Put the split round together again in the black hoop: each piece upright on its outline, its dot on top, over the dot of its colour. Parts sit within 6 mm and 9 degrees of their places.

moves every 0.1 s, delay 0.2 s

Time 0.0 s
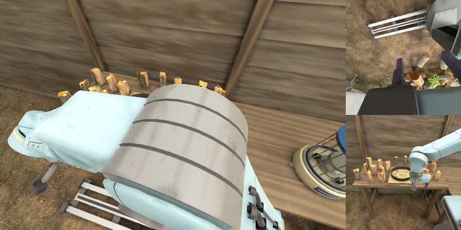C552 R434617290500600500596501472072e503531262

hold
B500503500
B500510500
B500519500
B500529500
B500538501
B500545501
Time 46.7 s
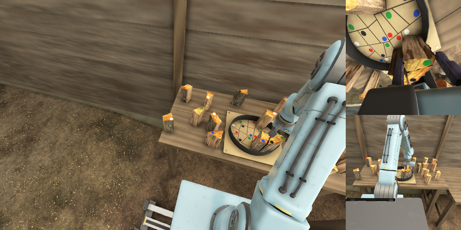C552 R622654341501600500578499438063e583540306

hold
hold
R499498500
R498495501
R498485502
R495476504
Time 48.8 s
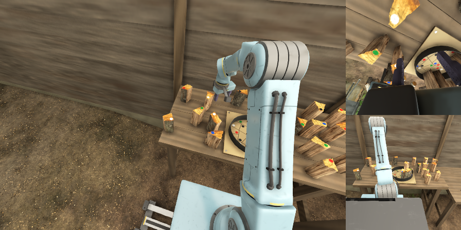C552 R559643390500600500592500540065e556547320

R453502535500475500500
R455503534500480500500
R457503533501485501500
R463503528501491501500
R471504522500496500500
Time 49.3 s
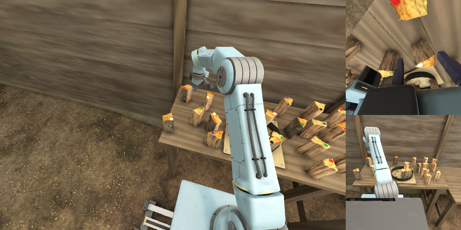C552 R534644409501600500565499576065e546563332

R482504514500498500500
R489504509
R496502504
hold
R500500500
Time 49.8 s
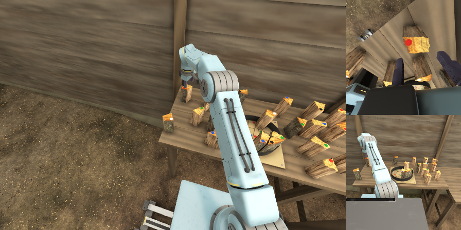C552 R522646418500600500559500581065e538579340

hold
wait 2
R501506501500499500500
R501513502500497500500
R501519501
R500521500
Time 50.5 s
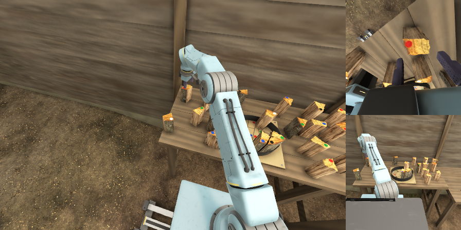C552 R522648419500600501558499581065e538580340

R500517501
R501512502
R501505502
R501502501
R501501501
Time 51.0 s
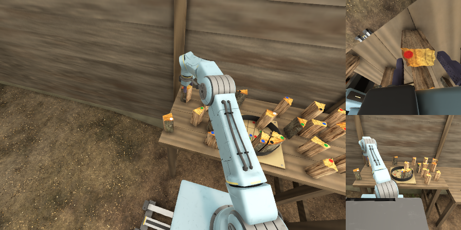C552 R523657420500600501557499582065e538585342

R501500500500500500460
R500500500500500500460
R500500500500500500460
R500500500500500500460
R500500500500500500490
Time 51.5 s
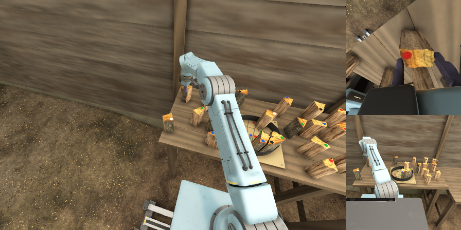C552 R523657420500600501557499582056e539586342

R500500500500500500490
R499500500500500500490
hold
hold
R500500500
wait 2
R500493500
R500483500
R501467500
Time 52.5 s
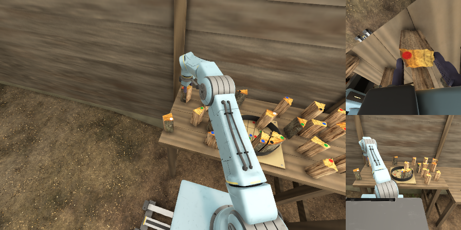C552 R523657420500600500557500582056e539585342

R502456499
R509448497500502500500
R518449493500505500500
R531455489500514500500
R541464485500525500500
